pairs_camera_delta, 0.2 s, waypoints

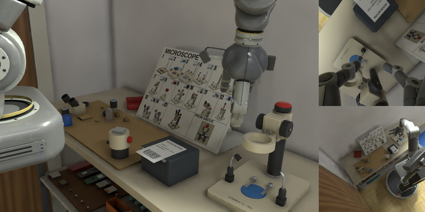R 186 19 784, -5 90 44, 18 -43 89, 51, tips 0 -39 176, 30 125 157, 0 36 178, -30 123 159. Base. Camera 473, 1 -94 -34

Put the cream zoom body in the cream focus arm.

position x=-19 y=+5 z=+15 rotation rx=-6.0 ry=-0.1 rz=-2.7 grip=+1 thumb thumb_x=+0 thumb_y=+1 thumb_z=+0 index index_x=+0 index_y=+0 index_z=+0 middle middle_x=+0 middle_y=+0 middle_z=+0 ring ring_x=+0 ring_y=+3 ring_z=-2 | base forward=+0 left=+0 turn_left=+0.0
